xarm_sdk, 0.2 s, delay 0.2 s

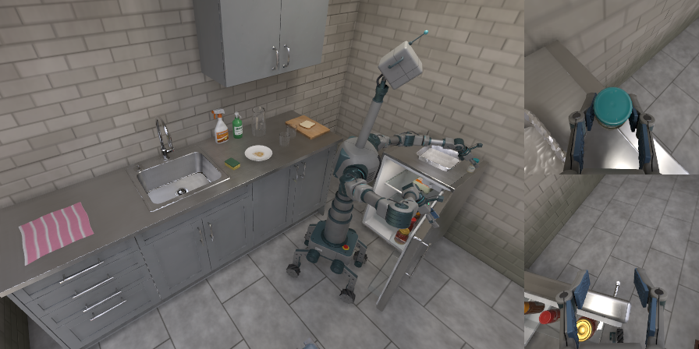R 494 -142 232, 75 2 -66, 3 -100 1, 62. L 713 639 177, 72 26 -65, 35 -94 1, 41. Base. Camera 184 -1456 1331, -38 69 -62, 88 48 0
right.set_servo_cartesian([493.6, -141.7, 232.1, 179.3, -49.0, 2.5])
right.set_gripper_position(548)
left.set_servo_cartesian([712.9, 638.9, 177.3, 179.3, -49.6, 20.9])
left.set_gripper_position(363)
base.move(0.0, 0.0, 0.0)

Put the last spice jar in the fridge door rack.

right.set_servo_cartesian([493.6, -141.6, 232.0, 179.3, -49.0, 2.5])
left.set_servo_cartesian([711.8, 635.2, 197.6, 179.2, -49.5, 20.7])
left.set_gripper_position(10)
base.move(0.0, 0.2, 0.0)
